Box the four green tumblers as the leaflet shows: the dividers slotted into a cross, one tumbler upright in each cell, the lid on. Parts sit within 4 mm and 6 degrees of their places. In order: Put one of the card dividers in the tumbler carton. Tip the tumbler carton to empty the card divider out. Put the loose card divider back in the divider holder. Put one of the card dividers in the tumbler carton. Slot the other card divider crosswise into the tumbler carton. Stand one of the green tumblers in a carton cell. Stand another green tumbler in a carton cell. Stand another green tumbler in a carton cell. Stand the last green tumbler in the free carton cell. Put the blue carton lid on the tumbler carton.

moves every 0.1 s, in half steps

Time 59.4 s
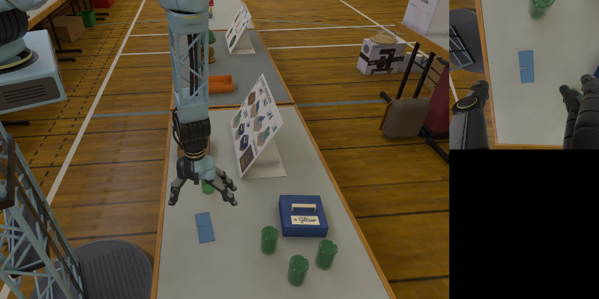C538 R478685423500600500600500508152t500413678i530617663m500588679r470611667e474501408

Rt500492497i500511491r500512491
Ri500505496r500510493
R500502500t500499499m500499500r500507494
R502510502500498500500t500504500m500495500
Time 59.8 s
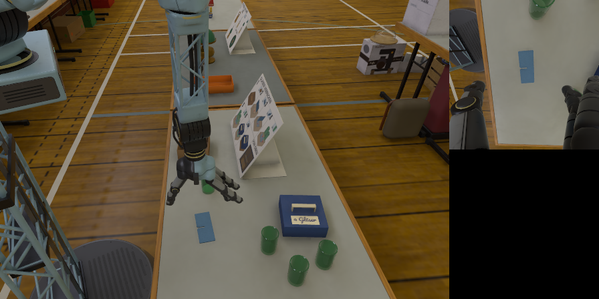C538 R478685423500600500600500508152t500409676i530622660m500589678r470623658e474501408

R504522503500496500500t500508500m500492500
R506540503500494500500t500510500m500490500
R507558503500492500500t500510499m500490499
R507568503500490500500t500509499m500489499
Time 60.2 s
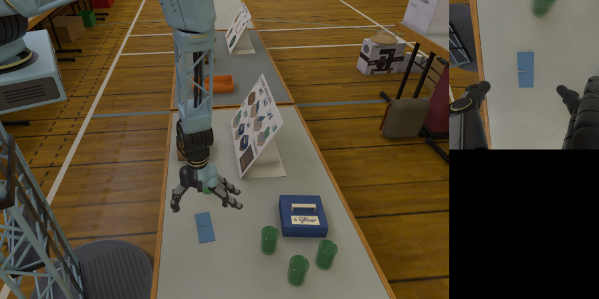C538 R480695424499600500599501513133t500420676i530622659m500577678r470620661e477509407

R507566505500490500500t500507500m500489500
R507556505500492498500t500506500m500489500
R506544503500492498500t500506500m500489500e506548477
R504528501t500507500m500489500
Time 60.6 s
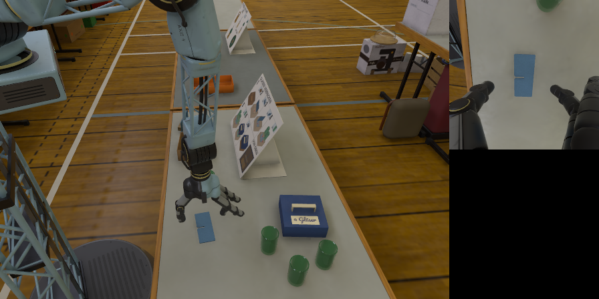C538 R481706424499600500598501519112t500428676i530622659m500563678r470620661e481522406

R502516500500496500500t500508499m500489500
R500508500t500508499m500489500
Rt500509500m500488500
Rt500509500m500488495
